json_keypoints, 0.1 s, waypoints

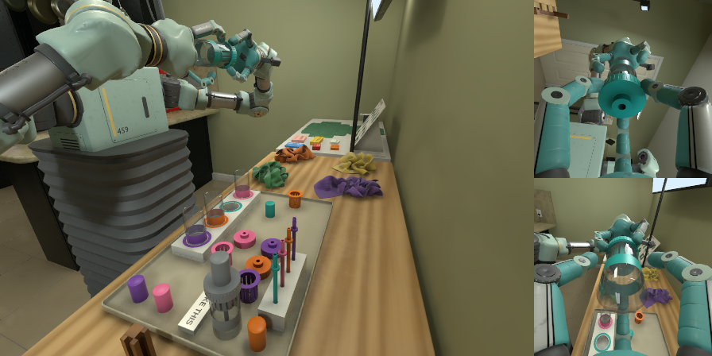R 400 -30 473, 0 100 0, 92 0 -39, 72, tips 0 -44 146, 38 22 147, -38 22 146. L 400 51 475, 0 -100 0, 64 0 77, 53, tips 0 33 145, 30 -18 146, -30 -18 146. Base. Camera 739 -537 431, -35 85 -39, 93 37 -2
{"right": {"points": [399.3, -150.2, 473.8, 357.5, -30.0, 491.2, 441.9, -30.4, 455.7], "thumb": [0.0, -44.0, 146.3], "index": [37.8, 22.0, 146.6], "middle": [-37.9, 21.7, 146.4]}, "left": {"points": [399.9, 171.4, 474.7, 422.9, 51.3, 502.4, 376.3, 51.5, 446.6], "thumb": [0.0, 32.9, 145.4], "index": [30.2, -17.8, 145.7], "middle": [-30.2, -17.7, 145.8]}, "base": [0.0, 0.0, 0.000]}

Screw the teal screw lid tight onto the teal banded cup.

{"right": {"points": [399.1, -149.8, 473.8, 358.7, -29.7, 490.7, 440.2, -30.0, 456.3], "thumb": [0.0, -40.1, 146.4], "index": [34.4, 20.1, 146.6], "middle": [-34.6, 19.7, 146.4]}, "left": {"points": [400.1, 171.1, 475.1, 418.3, 51.1, 497.2, 381.3, 51.2, 452.8], "thumb": [0.0, 11.7, 137.3], "index": [1.8, -2.6, 132.7], "middle": [-0.9, -3.0, 132.8]}, "base": [-0.2, 0.1, 0.000]}
